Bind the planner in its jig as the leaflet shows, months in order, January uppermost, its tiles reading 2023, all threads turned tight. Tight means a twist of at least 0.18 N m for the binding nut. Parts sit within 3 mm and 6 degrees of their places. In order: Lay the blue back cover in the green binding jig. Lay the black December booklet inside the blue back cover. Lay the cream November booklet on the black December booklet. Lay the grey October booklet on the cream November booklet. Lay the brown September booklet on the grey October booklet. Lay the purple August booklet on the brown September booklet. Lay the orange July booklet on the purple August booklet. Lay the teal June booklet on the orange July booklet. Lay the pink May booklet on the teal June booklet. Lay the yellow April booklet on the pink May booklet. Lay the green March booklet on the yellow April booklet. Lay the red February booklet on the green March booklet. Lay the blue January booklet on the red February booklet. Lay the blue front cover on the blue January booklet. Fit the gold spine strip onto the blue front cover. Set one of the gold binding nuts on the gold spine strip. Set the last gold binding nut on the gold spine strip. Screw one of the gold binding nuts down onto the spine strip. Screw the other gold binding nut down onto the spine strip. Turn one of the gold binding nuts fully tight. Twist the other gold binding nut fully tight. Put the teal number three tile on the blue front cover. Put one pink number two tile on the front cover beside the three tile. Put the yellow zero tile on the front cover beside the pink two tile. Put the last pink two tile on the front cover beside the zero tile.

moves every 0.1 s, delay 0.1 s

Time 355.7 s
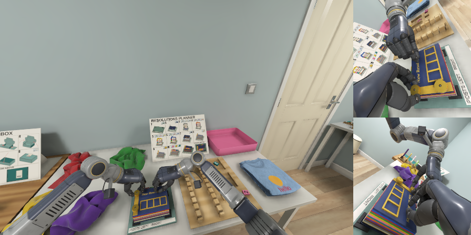C524 R476635341457590492412456481000t515539623i516559625m506544574r490540566l478539559e569624299 L451635339500600500415500448016t516470624i525437626m505440624r490459558l479460553e387605266 E488524

L501500499500518500500t502475491m501505498r499499499
L501500499500515499500t502476491i498516494m500504498l500499499e503494509
L501500498500509499500t501477492r500499499l500499499
Lt500477492m500503498r500499499
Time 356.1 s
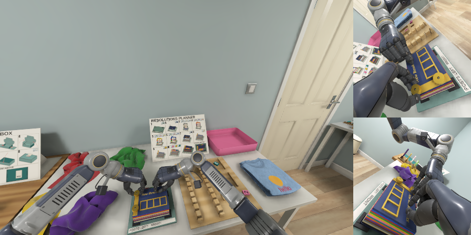C524 R476635341457590492412456481000t516539623i516559625m506544574r490540566l478539559e569624299 L451635339500600501405500470016t516470624i525436626m505441624r490458557l478459551e389603269 E488524

Rt498472504 Lr500498499
Lm501504498
L500500500500500500500t500476491i496517494
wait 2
Rt498472504
Lt499481494i497514496m500504499
Lt500493498i499505498m500501499
Lt500501500i500499500m500499500
Lt500502500i500498500m500498500
Lt500503500i500497500m500496500
